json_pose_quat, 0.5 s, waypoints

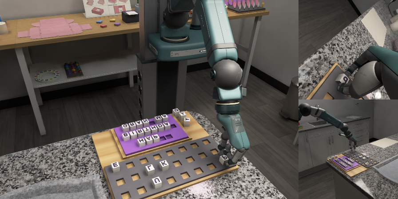R 719 -120 34, -16 -16 -97, 98 7 -18, 8, tips 15 30 124, 15 62 126, 6 44 74. Base. Camera 1143 -484 561, -80 26 -54, 31 95 0
{"arm": {"position": [0.719, -0.120, 0.034], "rotation": [0.005, -0.671, -0.733, 0.116], "gripper": 0.008, "thumb": [0.015, 0.030, 0.124], "index": [0.015, 0.062, 0.126], "middle": [0.006, 0.044, 0.074]}, "base": [0.000, 0.000, 0.000]}

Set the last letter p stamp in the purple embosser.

{"arm": {"position": [0.719, -0.120, 0.040], "gripper": 0.000, "thumb": [0.015, 0.035, 0.124], "index": [0.016, 0.057, 0.125], "middle": [0.006, 0.044, 0.071]}}
